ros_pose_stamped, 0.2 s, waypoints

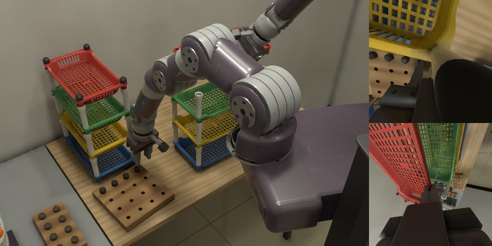R 508 135 384, 29 52 -80, -78 -35 -51, 5. L 484 421 72, 16 9 -98, 50 -86 0, 34. Base. Camera -505 431 1037, 76 -12 -64, -17 -98 -2
right_pose: {position: {x: 0.5080, y: 0.1349, z: 0.3838}, orientation: {x: -0.821, y: 0.476, z: 0.005, w: 0.316}}
right_gripper: {position: 0.0045}
left_pose: {position: {x: 0.4836, y: 0.4209, z: 0.0723}, orientation: {x: -0.961, y: -0.261, z: -0.088, w: 0.022}}
left_gripper: {position: 0.0338}
base: {forward: 0.0000, left: 0.0000, turn_left: 0.000}

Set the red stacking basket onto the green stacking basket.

right_pose: {position: {x: 0.4852, y: 0.1491, z: 0.3738}, orientation: {x: -0.821, y: 0.475, z: 0.004, w: 0.316}}
right_gripper: {position: 0.0000}
left_pose: {position: {x: 0.4836, y: 0.4208, z: 0.0723}, orientation: {x: -0.961, y: -0.265, z: -0.083, w: 0.022}}
base: {forward: -0.0001, left: 0.0001, turn_left: 0.000}
